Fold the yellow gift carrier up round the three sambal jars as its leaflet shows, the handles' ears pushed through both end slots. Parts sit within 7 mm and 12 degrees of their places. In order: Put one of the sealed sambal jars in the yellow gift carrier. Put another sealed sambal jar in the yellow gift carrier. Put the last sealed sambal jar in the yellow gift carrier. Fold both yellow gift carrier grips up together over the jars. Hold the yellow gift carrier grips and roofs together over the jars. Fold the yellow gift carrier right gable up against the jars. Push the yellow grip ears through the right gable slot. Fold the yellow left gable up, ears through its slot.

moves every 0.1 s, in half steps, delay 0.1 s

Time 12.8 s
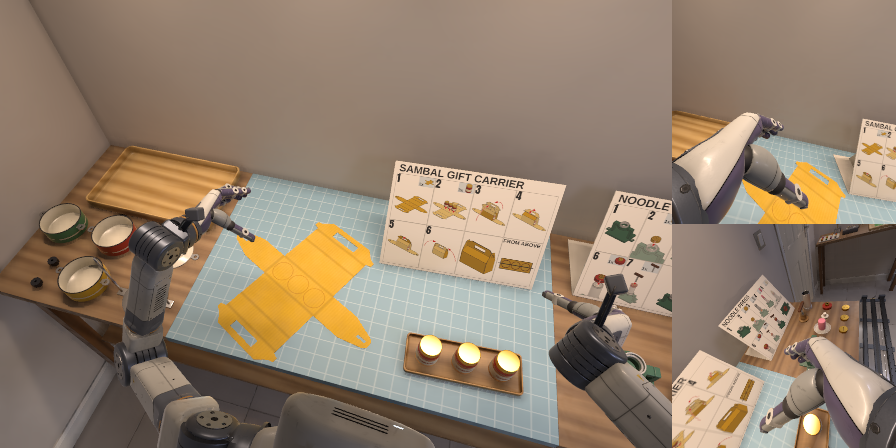C553 R611677336499563578597521485096t515488623i521606624m504606625r487607622l472604602e618639227 L451685396573564526519517403096t515512623i521394624m504394625r487393622l472396602e392733331

hold
R500498500 L500498500
R500490500e500490500 L500490500e500490500
R500478500e500478500 L500478500e500478500
R500466500e500464500 L500466500e500466500
R500458500e500458500 L500458500e500458500
R500448500e498454499 L500448500e499450504
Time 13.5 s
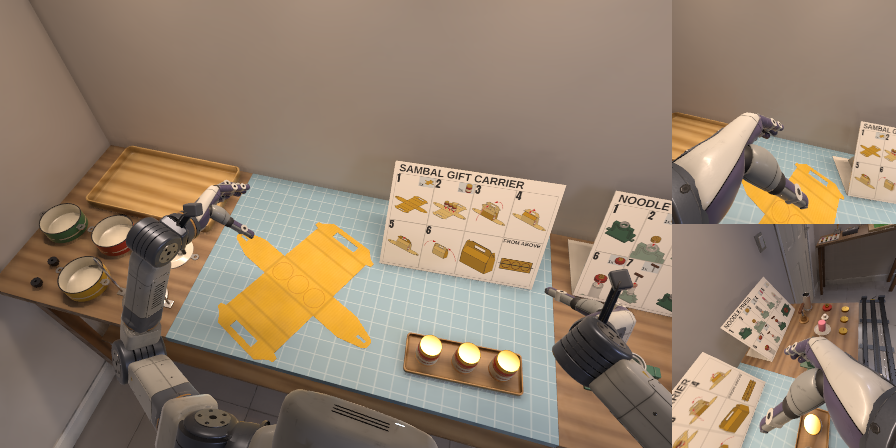C553 R611672336499563578597521485096t515488623i521606624m504606625r487607622l472604602e617633227 L451680396573564526519517403096t515512623i521394624m504394625r487393622l472396602e392726332

R500446500e498454499 L500446500e499448504
R500448500e498454499 L500448500e498448503
R500456500e500456500 L500456500e498456499
R500458500e500456500 L500458500e500458500
R500456500e500456500 L500456500e500458500
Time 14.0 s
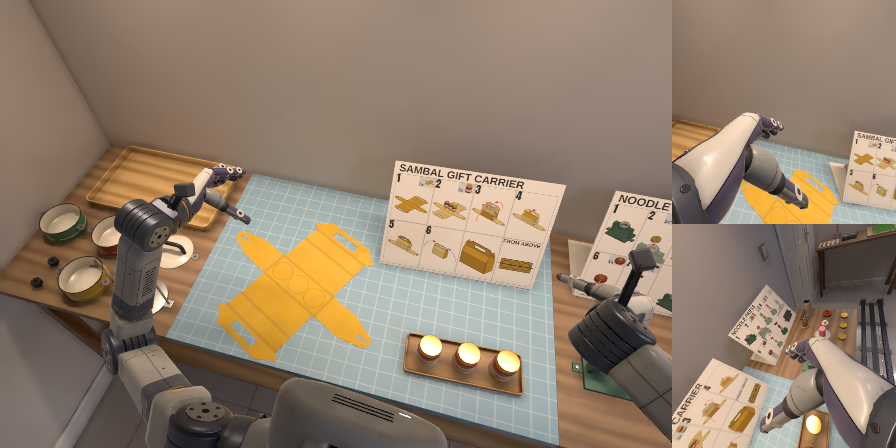C553 R611660336499563578597521485096t515488623i521606624m504606625r487607622l472604602e617624227 L451668396573564526519517403096t515512623i521394624m504394625r487393622l472396602e392716332

R500458500e500458500 L500458500e500458500
R500460500e500458500 L500460500e500460500
R500458500e500458500 L500458500e500458500
R500458500e500458500 L500456500e500458500
R500458500e502458501 L500458500e500458500
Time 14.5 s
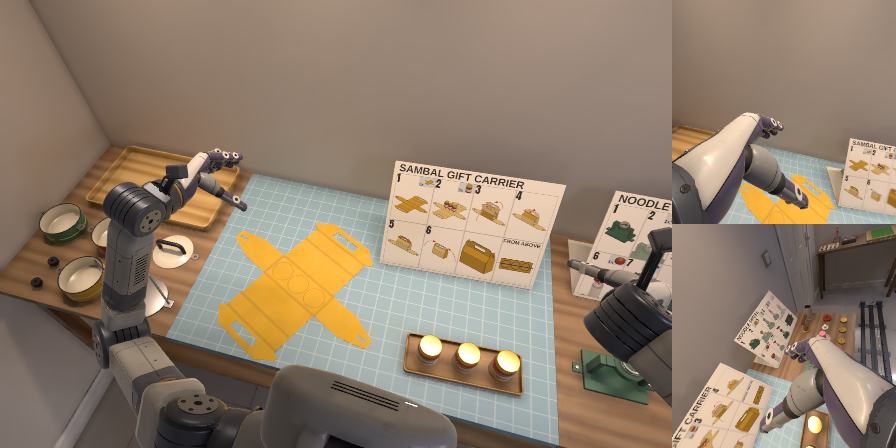C553 R611648336499563578597521485096t515488623i521606624m504606625r487607622l472604602e617611227 L451657396573564526519517403096t515512623i521394624m504394625r487393622l472396602e392703332

R500458500e502456501 L500458500e501458498
R500456500e500456500 L500456500e501456498
R500456500e500456500 L500456500e500456500
R500456500e500456500 L500456500e500456500
R500456500e500456500 L500456500e500456500
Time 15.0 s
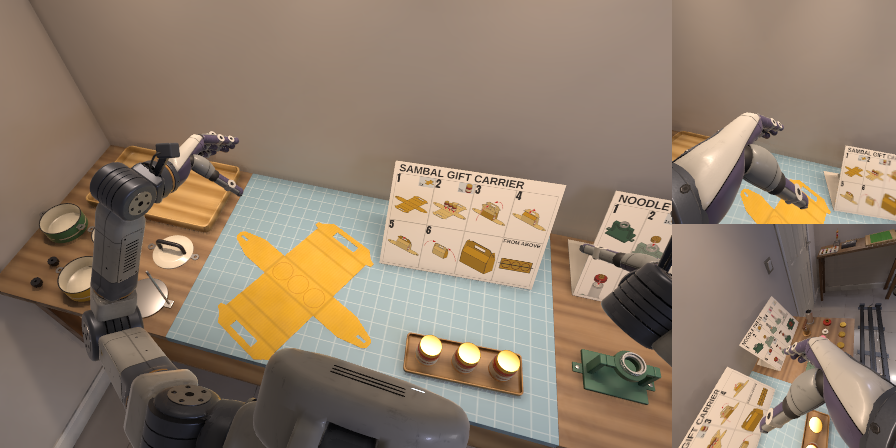C553 R611638336499563578597521485096t515488623i521606624m504606625r487607622l472604602e617600227 L451646396573564526519517403096t515512623i521394624m504394625r487393622l472396602e392692332

R500456500e500456500 L500456500e500456500
R500458500e500456500 L500458500e498458499
R500458500e500456500 L500458500e498458499
R500462500e502458501 L500462500e499460497
R500470500e503460502 L500470500e502468494
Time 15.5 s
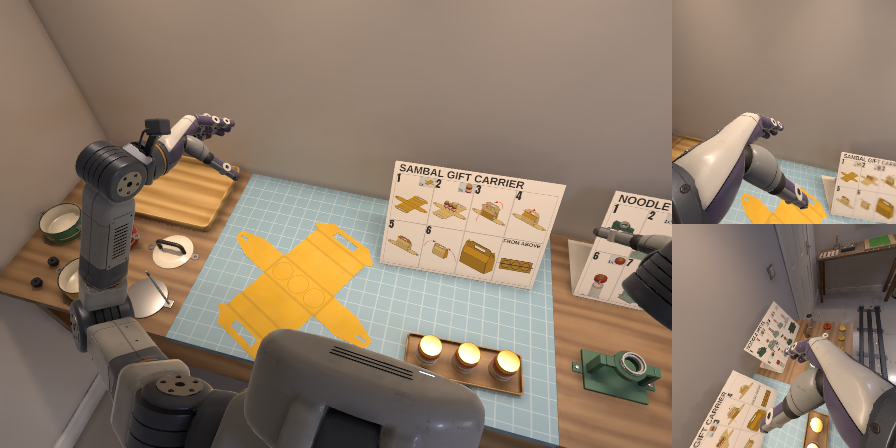C553 R611627336499563578597521485096t515488623i521606624m504606625r487607622l472604602e617589227 L451635396573564526519517403096t515512623i521394624m504394625r487393622l472396602e392681332

R500482500e503474502 L500482500e502482494
hold
hold
hold
L500498500
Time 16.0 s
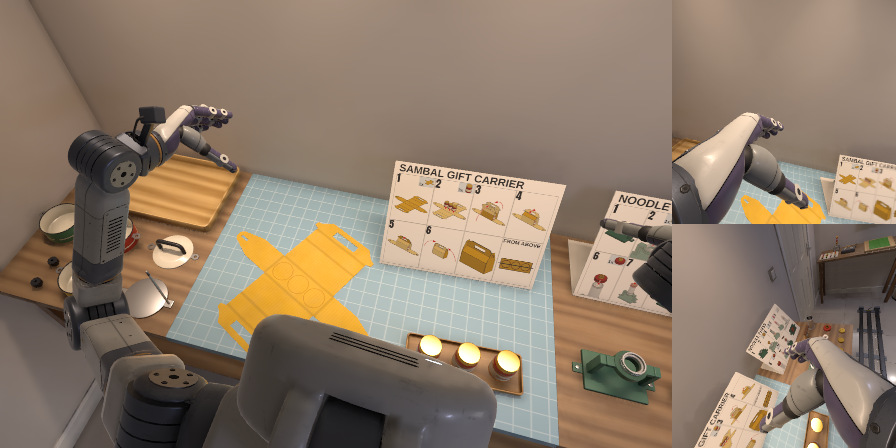C553 R611624336499563578597521485096t515488623i521606624m504606625r487607622l472604602e618585227 L451632396573564526519517403096t515512623i521394624m504394625r487393622l472396602e392679331

hold
hold
B500505501
B500515504
B500529508
B501541511
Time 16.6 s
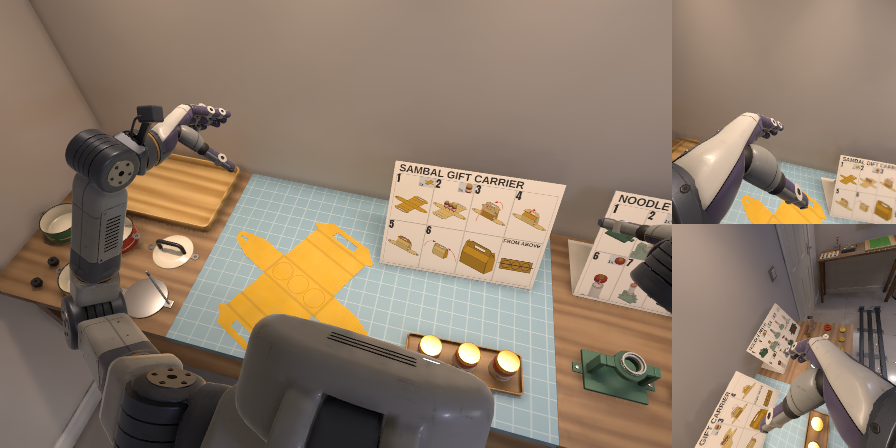C553 R608624338498563578597521486096t515488623i521606624m504606625r487607622l472604602e612586230 L448631396572564526520517404096t515512623i521394624m504394625r487393622l472396602e385679332

B501551514
B501558516
B503561516
B504561516
B503556515
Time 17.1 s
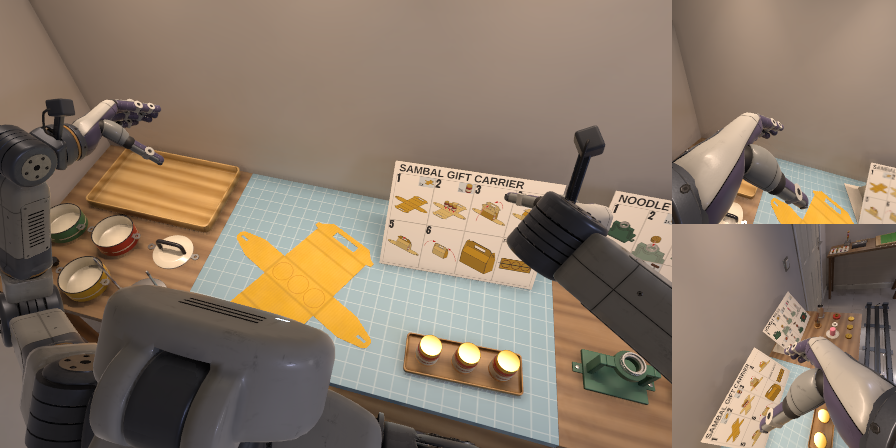C553 R572623352494563577597520491096t515488623i521606624m504606625r487607622l472604602e583585245 L409632402571564530526517405096t515512623i521394624m504394625r487393622l472396602e351679334

B503550514
B504541512
B503529509
B502516505
hold
